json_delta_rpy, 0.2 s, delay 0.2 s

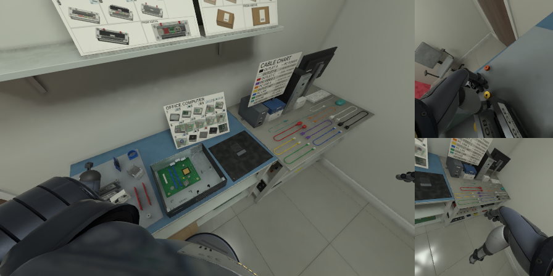R 410 -409 434, 0 0 -100, 100 0 0, 96, tips 15 -12 123, 21 106 124, 4 106 125, -13 107 122, -28 104 102. L 99 651 43, 0 0 -100, 78 -63 0, 25, tips 15 -27 124, 24 -67 126, 6 -67 126, -10 -40 66, -22 -39 60. Base. Camera 122 28 788, 60 24 -76, 37 -93 0

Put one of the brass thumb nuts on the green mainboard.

{"left": {"grip": 0.24, "thumb": {"thumb_x": -0.2, "thumb_y": -2.5, "thumb_z": -0.3}, "index": {"index_x": 0.0, "index_y": 3.1, "index_z": 0.0}, "middle": {"middle_x": 0.0, "middle_y": 3.1, "middle_z": 0.0}}}
